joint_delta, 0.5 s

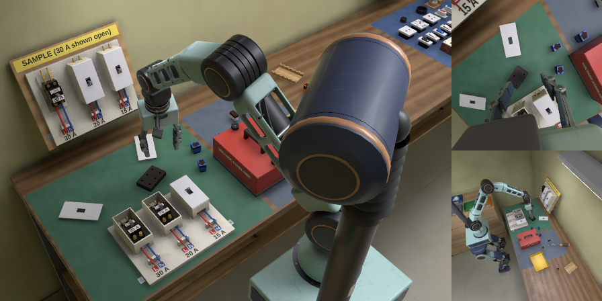R joints -22 38 -18 93 10 42 20, 598 65 933, 15 -6 -99, -32 -95 1, 73. Torso joints 364. Base. Camera -284 539 1920, 55 -44 -71, -62 -78 1

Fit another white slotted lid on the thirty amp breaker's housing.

R533671497274519533558500 B500500500
